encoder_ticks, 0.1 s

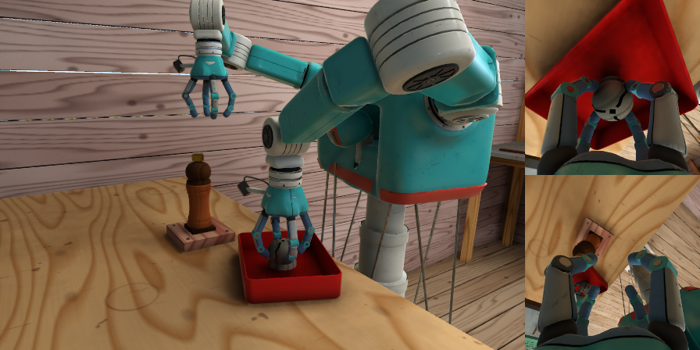R joints 104 38 -69 87 -73 99 70, 449 -68 281, 0 1 -100, -100 -6 0, 60, tips 0 -36 123, 37 0 123, 0 37 123, -37 0 123. L joints 93 61 -103 126 -95 62 -7, 356 211 47, 0 0 -100, 0 -100 0, 50, tips 0 33 122, 33 0 123, 0 -31 123, -31 0 123. Torso joints 425. Camera 572 834 349, -26 -94 -24, -96 27 1
3229,2482,1266,3042,1217,3170,2843,60,0,-36,123,37,0,123,0,37,123,-37,0,123,3102,2738,876,3482,971,2759,1968,50,0,33,122,33,0,123,0,-31,123,-31,0,123,425

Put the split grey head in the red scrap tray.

3229,2481,1265,3041,1217,3170,2844,60,0,-37,122,37,0,123,0,37,123,-37,0,123,3100,2737,875,3481,968,2758,1968,36,0,18,117,9,-8,114,0,-7,114,-10,-7,116,425
